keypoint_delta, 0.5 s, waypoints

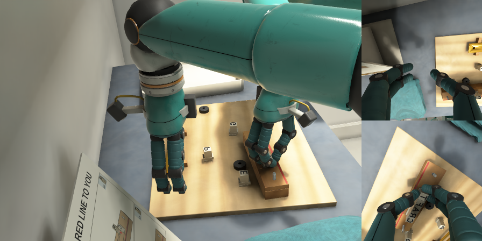R 120 463 615, -9 100 -2, -82 -8 -56, 8, tips 0 -13 146, 12 8 145, -12 16 148. L -52 381 484, 0 100 -3, 13 3 99, 33, tips 0 26 146, 12 -25 147, -12 -24 146. Base. Camera 526, -6 51 86, 99 11 0

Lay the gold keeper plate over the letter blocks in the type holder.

R500501500528503519472497481t500482499i500520501m500513499 L500500500499499495500500504t500500500i500500500m500500500 B500500500
